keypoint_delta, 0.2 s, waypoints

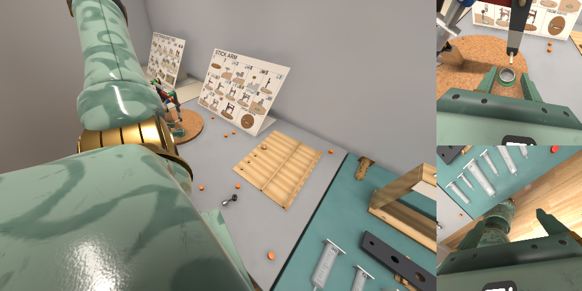R 290 203 -195, 0 100 0, 41 0 -91, 110. L -184 402 489, 60 50 63, 69 8 -72, 51. Base. Head 66 46. Camera 457, 0 72 70, 100 0 0

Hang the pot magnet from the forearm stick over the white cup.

R500500500 L503508468502485508510482502 B500500500
